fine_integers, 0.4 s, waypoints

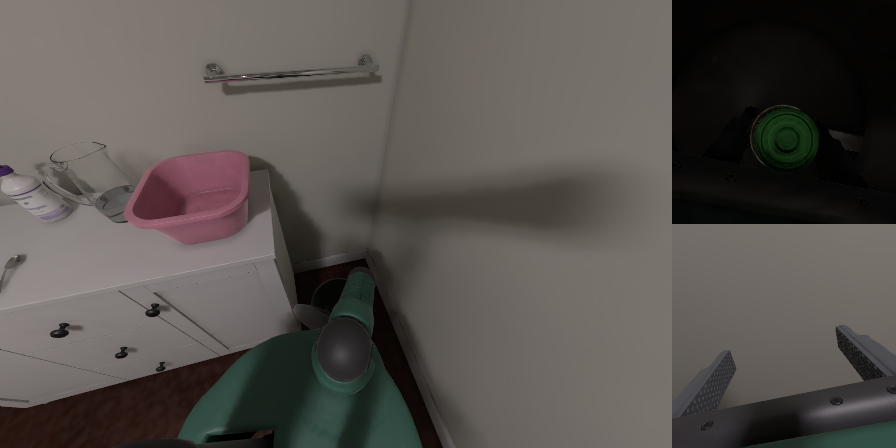R 235 -412 697, 92 21 -34, 21 -98 -2, 110. L 79 503 66, -14 7 -99, 44 90 0, 59. Base. Head 86 47. Camera 36 80 1302, 5 68 -74, 100 -7 0
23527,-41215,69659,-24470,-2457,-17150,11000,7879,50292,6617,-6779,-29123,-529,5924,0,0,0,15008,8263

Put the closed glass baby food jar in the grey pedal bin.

23529,-41240,69643,-24468,-2455,-17152,11000,7872,50296,6269,-6775,-29128,-529,5075,-4,4,0,14979,8267
